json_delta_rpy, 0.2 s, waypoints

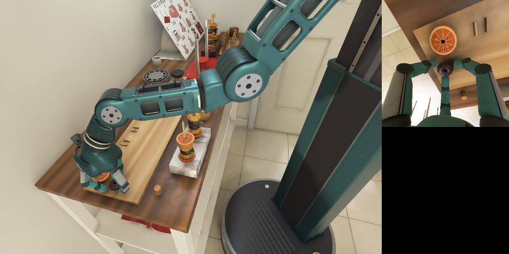R 597 -79 868, 0 0 -100, -100 -7 0, 42, tips 0 -30 152, 25 15 153, -25 14 153. Base. Camera 478 296 1356, -20 -70 -69, -94 34 -7

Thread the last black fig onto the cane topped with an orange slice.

{"arm": {"position": {"x": 0.0, "y": 0.0, "z": -1.1}, "rotation": {"roll": -0.1, "pitch": 0.0, "yaw": -0.1}, "grip": 0.22, "thumb": {"thumb_x": 0.0, "thumb_y": 5.0, "thumb_z": 0.0}, "index": {"index_x": -5.0, "index_y": -3.0, "index_z": 0.0}, "middle": {"middle_x": 5.0, "middle_y": -3.0, "middle_z": 0.0}}, "base": {"forward": -0.2, "left": 0.0, "turn_left": 0.0}}
